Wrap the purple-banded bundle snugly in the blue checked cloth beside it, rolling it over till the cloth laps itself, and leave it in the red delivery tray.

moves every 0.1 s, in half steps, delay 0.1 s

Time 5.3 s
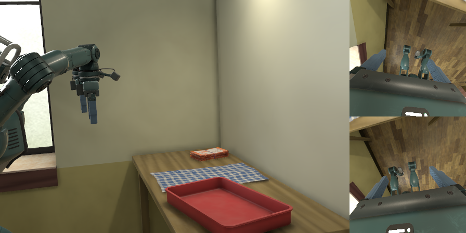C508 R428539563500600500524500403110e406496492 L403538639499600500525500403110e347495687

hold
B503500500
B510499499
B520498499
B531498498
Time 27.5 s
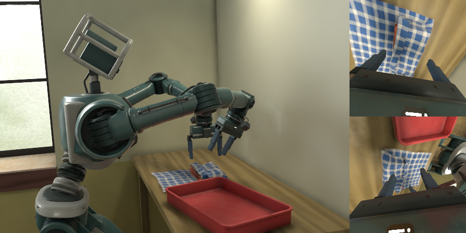C508 R533579598450587502428460444065e517522536 L524591630500600500598500520110e480515687

hold
hold
L500524500
L500550500
L500564500
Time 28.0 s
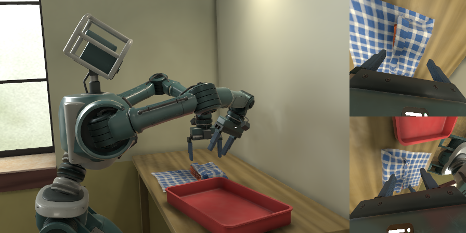C508 R533579598451587502428460443065e517522536 L524596630500600500598500520110e481518686

L502562500e513524494
L502556500
L500546500500500500485
L500526500
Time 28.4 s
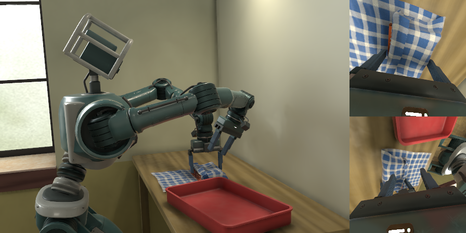C508 R533579598451587502428460443065e517522536 L524608630500600500598500520104e483523685

L500510500
hold
hold
hold
L500504502500500498506
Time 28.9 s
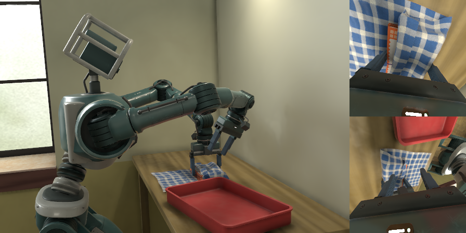C508 R533579598451587502428460443065e518522536 L524608629500600500598500520098e484523685

hold
L500500500503500490500
L500494500505500478500
L500486502507500465500
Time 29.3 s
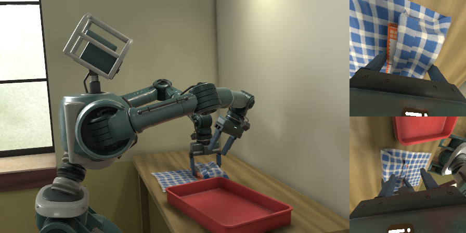C508 R533579598451587502428460443065e518522536 L524608629506600501598494520098e483522686

L498482502510500457500
L496480501510500453500
R499500504500502502500 L496478499510500453500
R500506518499514508500 L494478499510500455500
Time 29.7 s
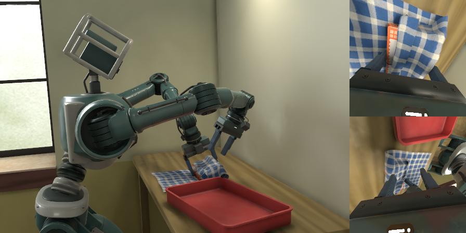C508 R533579599450586503427459445065e518522536 L523603629541591509589458518098e480515686

R498512534496526518500 L492478497510500455500e504484482
R495516552494540529500 L488478496508500455500e509490479
R496518564493550535500 L488480496507500459500e515502478
R496520564493554535500 L492484497506500469500
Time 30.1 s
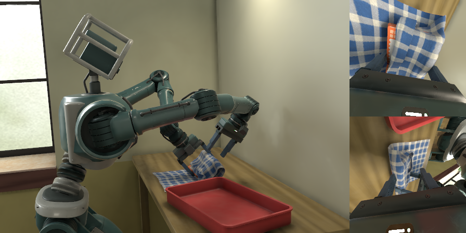C508 R532582608437576515424444466065e518530544 L521599629565575513574434514098e482513682

R490522557494548533500 L494490497503500478500
R478530544497530520500 L496494497502500488500
R465538534e502514500
R463538521500502500500e501504496
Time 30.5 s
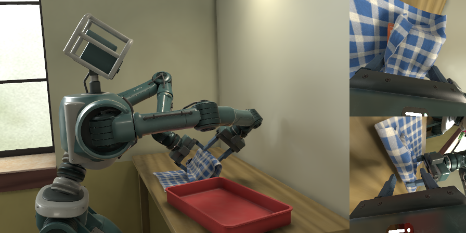C508 R528589618431567528428432485065e519537547 L520598629572568515567427513098e483515680

R468532514500500500464
R483518506
R494508501
hold
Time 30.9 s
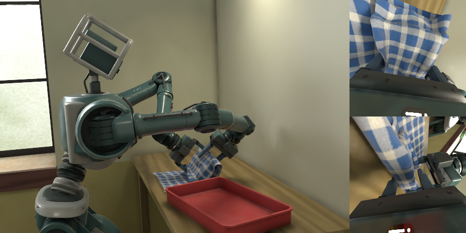C508 R524593620431567528428432485042e519537546 L520598629572568515567427513098e483515680

hold
R496496501
hold
hold
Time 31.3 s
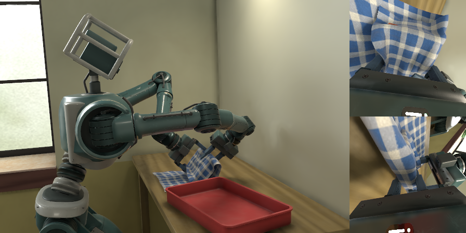C508 R524594620432568528427433486032e519537546 L520598629572568514567427513098e483514680

R494496501
L504502503500498500500
hold
hold
L504502503500498500512
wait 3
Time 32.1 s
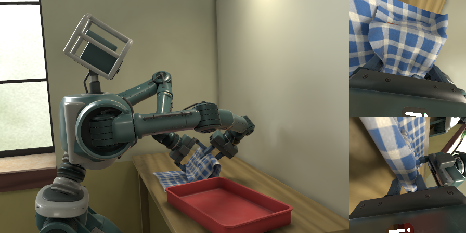C508 R523593620431567528428432485032e519537546 L520598629572568515567427513110e483514680

L498500500
L496498499
L486488496
L471470494
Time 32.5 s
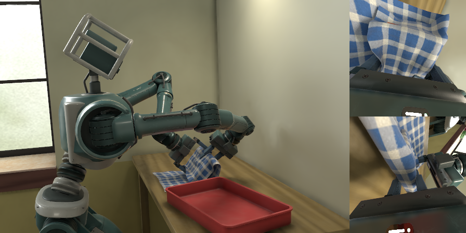C508 R523593620431567528428432485032e519538546 L519597629572568515567427513110e483514680

L469458518499502508500
L484456558501506520500e419448578
R496500499501500494500 L498458589500508530500e386466612
R490498499502500484500 L505458598500508534500e379508621
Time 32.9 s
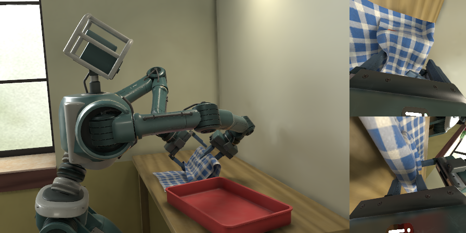C508 R523593620432568528427433485032e519537546 L515588639563577513576436511110e468506694

R484496496506500473500 L509460600497508536500e385530604
R478494495509500463500 L511460600499510536500e404524572
R475494493510500457500 L509458598499512536500e424514544
R475494493510500455500 L508460596500510534500e446510527
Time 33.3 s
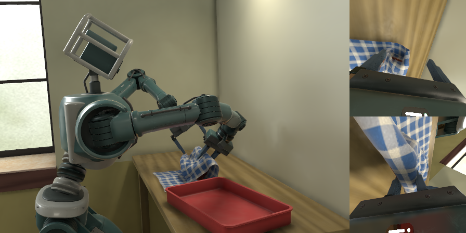C508 R519593619451581532413455482032e518526536 L517579660542591508590458506110e447511711

R473494492510500455500 L507466584498508530500e468508516
R471486492508500453500 L504474563499508522500e485502506
R469472490508500457500 L501486536500506514500e496500501
R469452488507500463500 L500494516
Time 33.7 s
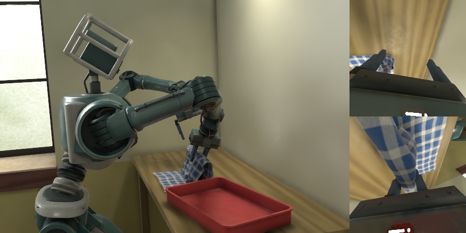C508 R514590618478590537403484480032e513509529 L518574673527596505596473502110e442512713

R476430483505500474500
R483408478504500486500
R488396472
R490392470
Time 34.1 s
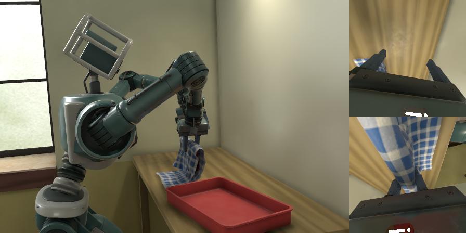C508 R509574614493591541402501480032e505496521 L518574674526597505597474502110e442512713

R490394466e466472453
R491396460e464474451
R489406446500498500500e463482441
R491418428500496500500e463496429
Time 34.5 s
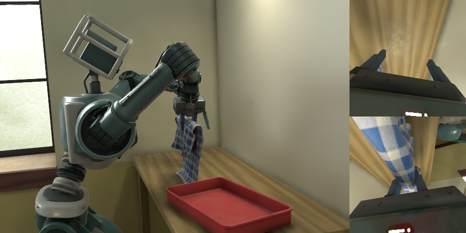C508 R507549605492591540402500480032e497491509 L518574674526597505597474502110e442512713

R491436412500494498500e462510418
R493456402501492496500e461522410
R494474394501490496500e462534408
R494488390501490496500e460548408
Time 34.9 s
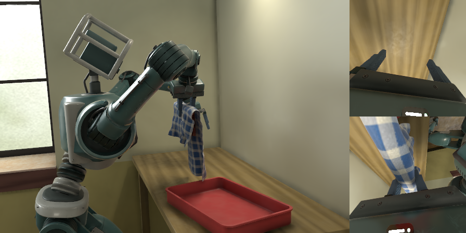C508 R505539585492591541403503475032e489495491 L518573674526597505597474502110e442512713

R497498389501490496500e457558412
R497500389501492496500e454564417
R497500389499492496500e453568425
R497500387499492496500e452572433
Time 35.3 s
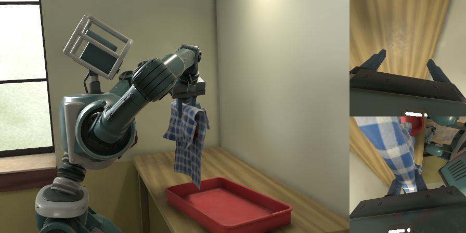C508 R504539564492591541405506469032e479509473 L518574674526597505597474502110e442512713

R497502389501490496500e451574443
R497502389501490496500
R497504389501490496500
R500506389501492496500
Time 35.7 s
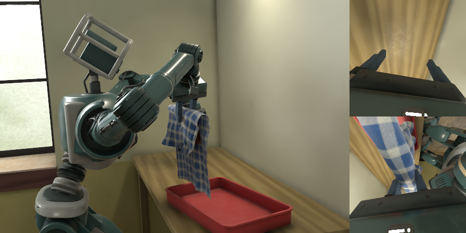C508 R503539537492591542408509462032e469526462 L518574674526597505597474502110e442512713

R511526403498494498500
R524558424498496500500
R538582455
R551588482
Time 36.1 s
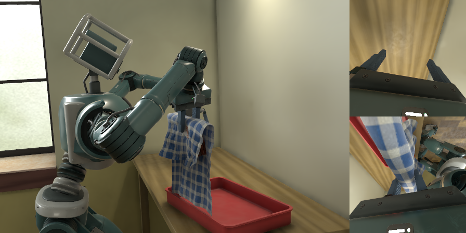C508 R507550521491591541409510459032e462539458 L518574674526597505597474502110e442512713

R560584504
R564576521500500498500
R567568529
R569564531e542462518
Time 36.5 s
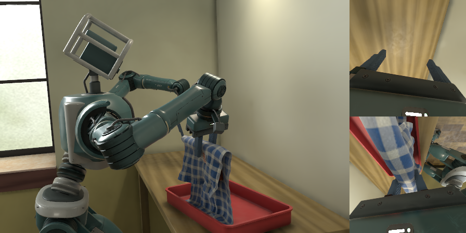C508 R518565523491591541409510459032e466536459 L518574674526597505597474502110e442512713

R570564531e551462523
R570564531e557470528
R568566533502500500500
R568564533
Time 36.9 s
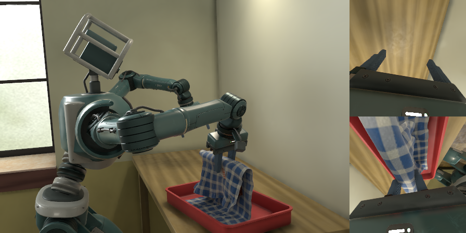C508 R532579530491591541409510459032e478530465 L518574674526597505597474502110e443512713

R557556528503500492500
R536544517508500483500
R511528506514502472500
R491514495517502462500
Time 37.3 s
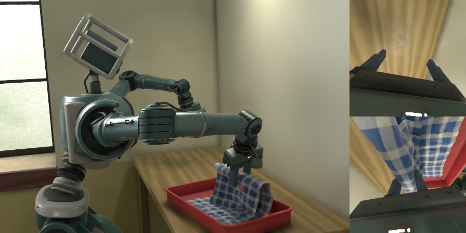C508 R542591534498590544411518459032e481531466 L518574674526597505597474502110e442512713

R479504489520500456500
R475502489522500456500
R475506489522500458500
R475508491520500458500
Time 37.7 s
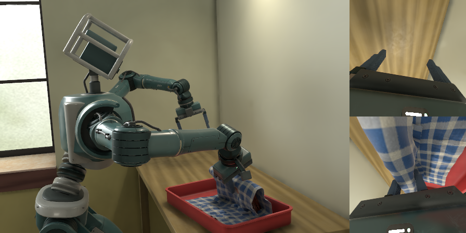C508 R538592532525579556421550465032e461543458 L518574674526597505597474502110e442512713

R479508491517500464500
R485506494512500473500
R491504495506500485528
R494502497
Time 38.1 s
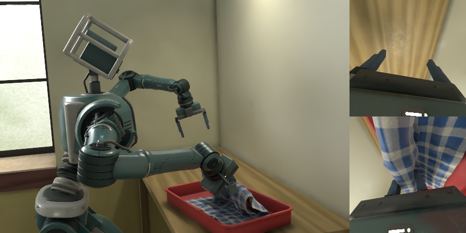C508 R534594530543564564436571471034e448549456 L518574674526597505597474502110e442512713

R494500497502498498540
R492498497502498500537
R492498497500500500540
R494496497500500500532
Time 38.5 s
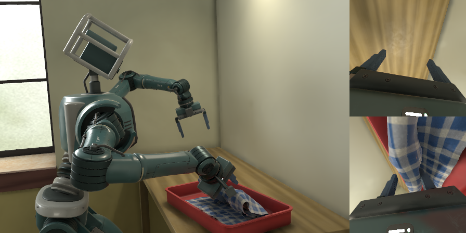C508 R533594530543563565437572471065e445550456 L518574674526597505597474502110e442512713

R496498497
hold
hold
hold
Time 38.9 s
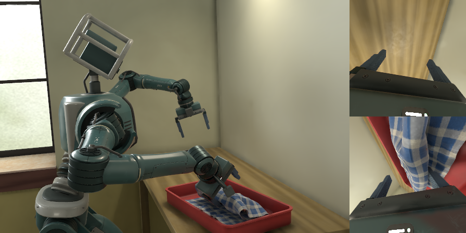C508 R532594529543563565437572471093e445550456 L518574674526597505597474502110e442512713

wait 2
R485494494
R471484488498500502500
R468470484491500507500
R472456484480500514504
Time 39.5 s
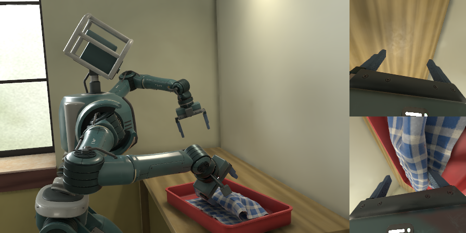C508 R527590527542566563436570469093e440552456 L518574674526597505597474502110e442512713

R476438485469502520500
R479422487460502525513
R491414491458500527500
R501418496462500527504
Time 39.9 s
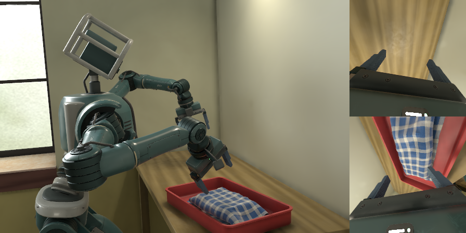C508 R523577525531583546427552456106e451546456 L518574674526597505597474502110e442512713

R506434499471500520500
R504456501480500514500
R502478500
R500492500
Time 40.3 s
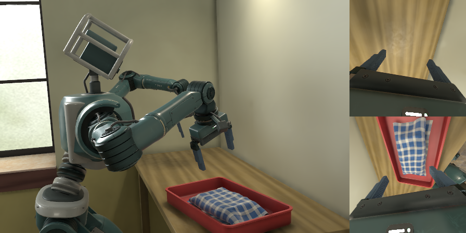C508 R524565524519594529421532448110e464538459 L518574674526597505597474502110e443512713

R500500500500500500500
hold
hold
R500500500
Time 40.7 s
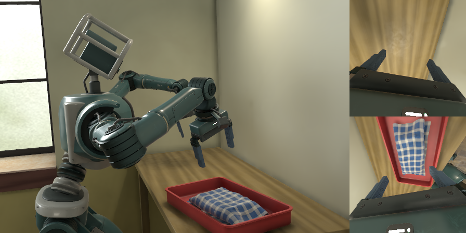C508 R524565524519594529421532448110e464538459 L518574674526597505597474502110e442512713

hold
hold
hold
hold
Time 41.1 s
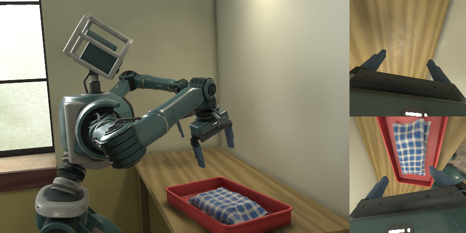C508 R524565524519594529421532448110e464538459 L518574674526597505597474502110e442512713

hold
hold
hold
hold
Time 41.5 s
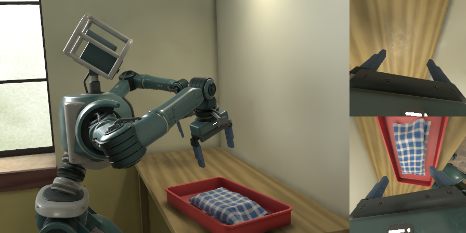C508 R524564524519594529421532448110e464538459 L518574674526597505597474502110e442512713

done
